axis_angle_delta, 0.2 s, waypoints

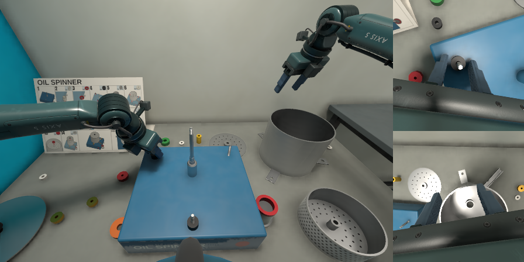R 638 -339 261, 33 8 -94, 25 -97 1, 65. L 484 123 113, 32 -19 -93, -50 -87 0, 38. Base. Head -2 38. Camera 116 -3 485, 79 -3 -62, -3 -100 0

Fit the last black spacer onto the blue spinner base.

right position: 0.0 0.0 0.0
left position: 0.0 0.0 3.6; rotation: 0.64 -0.04 -0.77 0.3
base: 0.0 0.0 0.0
head: 0.1 0.0
